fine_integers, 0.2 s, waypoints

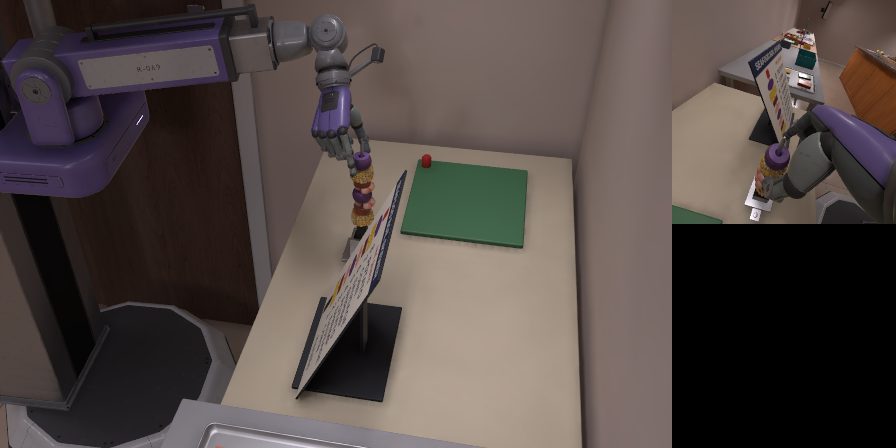R 648 -69 230, 39 -8 -92, -19 -98 0, 38, tips 15 7 122, 15 85 123, 6 35 83, -9 30 75, -18 31 65. Base. Camera 804 -1246 1030, -13 77 -63, 99 15 -3
64789,-6867,23004,30231,-2909,6203,3839,1499,675,12242,1526,8496,12281,634,3532,8316,-875,3001,7505,-1778,3132,6527,0,0,0

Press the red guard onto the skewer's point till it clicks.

63141,-6159,24528,30230,-2906,6204,3636,1499,975,12242,1515,8527,12327,607,3621,8628,-861,3089,7786,-1778,3232,7027,-24,-6,0
